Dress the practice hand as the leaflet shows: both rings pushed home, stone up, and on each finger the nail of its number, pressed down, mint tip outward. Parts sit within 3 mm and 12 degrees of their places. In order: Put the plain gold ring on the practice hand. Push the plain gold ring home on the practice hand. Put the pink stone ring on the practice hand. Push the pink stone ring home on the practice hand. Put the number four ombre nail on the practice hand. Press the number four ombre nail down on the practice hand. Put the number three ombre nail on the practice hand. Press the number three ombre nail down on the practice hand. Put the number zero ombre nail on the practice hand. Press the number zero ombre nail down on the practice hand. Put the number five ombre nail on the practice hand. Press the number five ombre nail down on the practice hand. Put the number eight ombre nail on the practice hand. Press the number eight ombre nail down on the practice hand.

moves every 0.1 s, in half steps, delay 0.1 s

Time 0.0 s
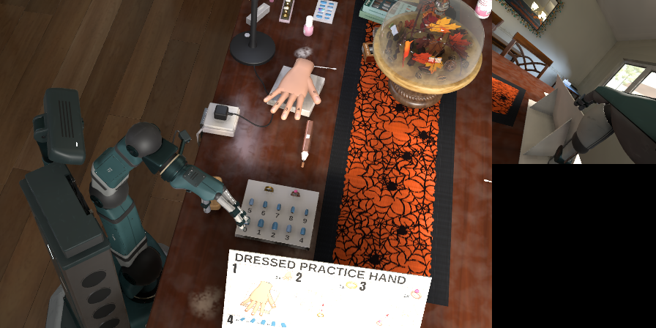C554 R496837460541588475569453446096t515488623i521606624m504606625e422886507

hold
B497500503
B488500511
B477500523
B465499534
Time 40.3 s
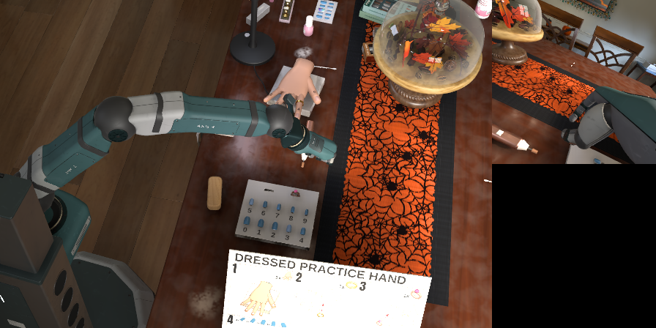C554 R552873513503595532595507470009t515530624i515564625m506543574e436808494

R499500504 B458501485
B469501490
R500500500 B481500495
hold
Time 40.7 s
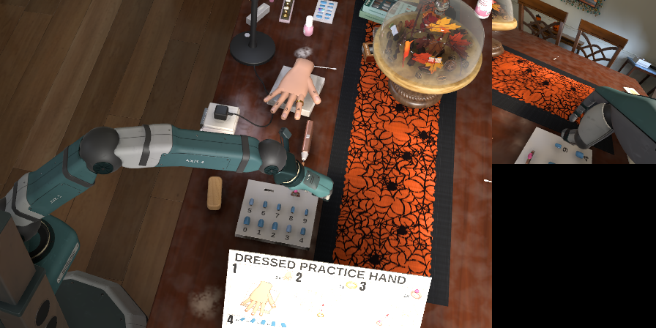C554 R550872497504595532594507467009t515530624i515564625m506543574e432808479

hold
hold
hold
R495500522501496496500
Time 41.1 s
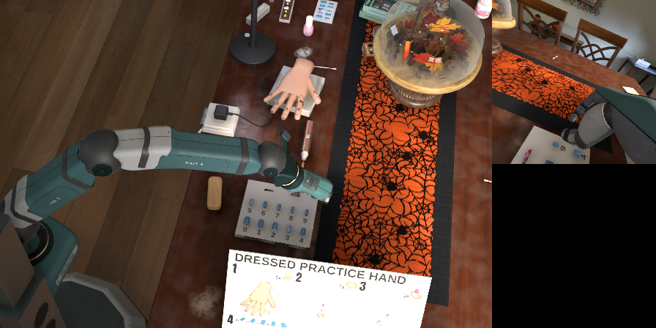C554 R550873498504595532594507467009t515530624i515564625m506543574e432808479

R490502545501492494500
R484512556501490492500
R484524556501490492500
R488536545501492492500
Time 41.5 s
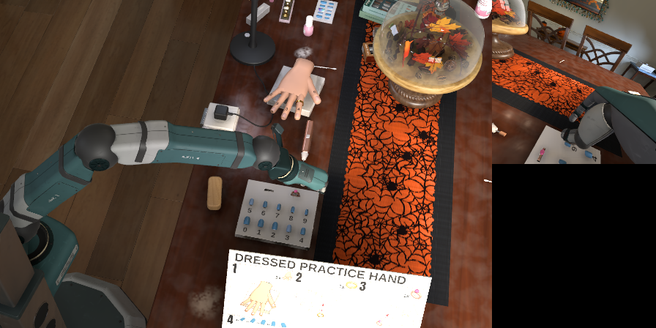C554 R547875508507594533596502473009t515530624i515564625m506543574e430806482

R492542527501494496500
R496542514
R499534508
R499520504
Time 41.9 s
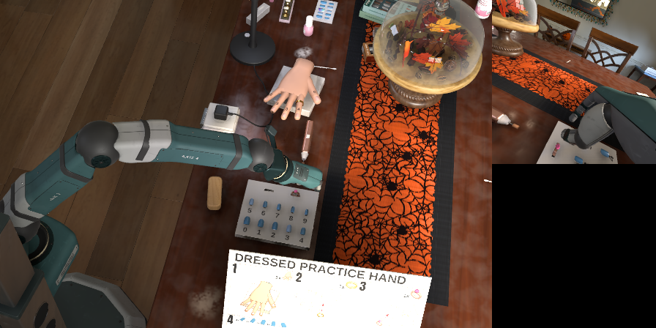C554 R546884512508594533597501476009t515530624i515564625m506543574e431807483

R500506500
hold
hold
R485512504
R471526506500498498500
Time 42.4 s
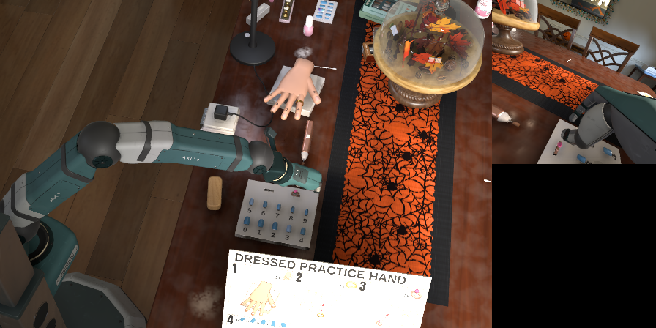C554 R545886512508594533597501476009t515530624i515564625m506543574e430807484

R471532504
R481530503
R492528503
R496522501
